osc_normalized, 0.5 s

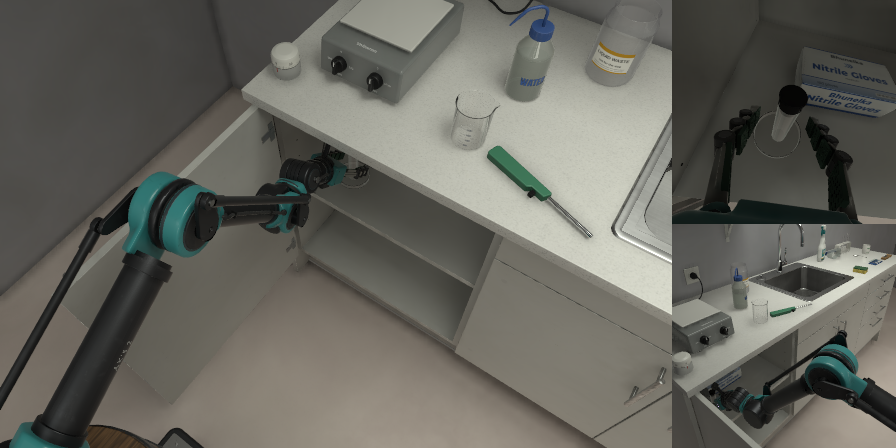R 330 -1002 73, -1 -79 -62, -100 2 0, 70. Camera -212 -240 1245, 33 -42 -84, -81 -58 -4

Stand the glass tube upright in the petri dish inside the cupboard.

[0.006, 0.443, 0.183, 0.001, 0.005, 0.008, -0.21]
